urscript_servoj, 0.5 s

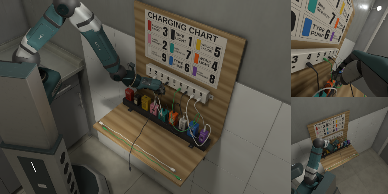R joints 84 35 122 -39 25, 147 -585 1079, 30 -42 -86, -25 -90 35, 2, tips 16 34 124, 16 56 125, 6 45 62. Torso joints 784. Base. Camera -880 -683 1989, 73 12 -67, 17 -99 0
servoj([1.4704, 0.6090, 2.1360, -0.6808, 0.4354])
rq_move(251)
set_thumb([0.016, 0.034, 0.124])
set_index([0.016, 0.056, 0.125])
set_middle([0.006, 0.045, 0.062])
set_torso([0.784])
set_base([0.000, 0.000, 0.0000])

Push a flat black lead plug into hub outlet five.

servoj([1.4323, 0.7219, 2.0689, -0.7355, 1.0970])
rq_move(255)
set_thumb([0.017, 0.047, 0.120])
set_index([0.018, 0.044, 0.121])
set_base([0.000, 0.000, 0.0003])
